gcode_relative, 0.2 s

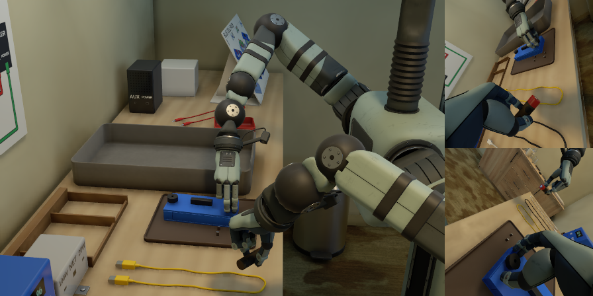R 396 -29 47, -1 -1 -100, 13 99 -1, 38, tips 13 14 104, 20 65 106, 5 64 105, -8 34 55. L 380 267 111, 0 0 -100, -64 77 0, 5, tips 13 -28 104, 13 -52 105, 5 -38 53, -8 -37 47. Base. Camera 470 987 630, -5 -91 -40, -100 5 1

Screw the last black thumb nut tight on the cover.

T1 G91 G1 X0.6 Y0.1 Z0.8 A0.2 B0.0 C22.7 S38.0
T2 G91 G1 X0.0 Y0.0 Z0.0 A0.0 B0.0 C0.0 S0.0
